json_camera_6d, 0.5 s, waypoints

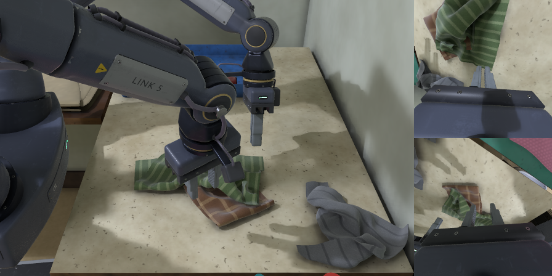R -7 81 728, -1 65 76, -84 41 -36, 32. L 107 3 933, 0 95 32, -7 -32 94, 7. Base. Camera 611, 0 -81 -59
{"right": {"position": [-0.007, 0.081, 0.728], "rotation": [0.543, 0.643, -0.540, -0.840, 0.410, -0.356], "gripper": 0.032}, "left": {"position": [0.107, 0.003, 0.933], "rotation": [-0.997, 0.022, -0.070, -0.073, -0.320, 0.945], "gripper": 0.007}, "base": [0.000, 0.000, 0.000]}

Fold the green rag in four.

{"right": {"position": [0.072, 0.072, 0.822], "rotation": [0.009, 0.799, -0.601, -1.000, 0.007, -0.006], "gripper": 0.032}, "left": {"position": [0.113, 0.025, 0.948], "rotation": [-0.997, 0.016, -0.072, -0.073, -0.280, 0.957], "gripper": 0.009}, "base": [0.000, 0.000, 0.000]}
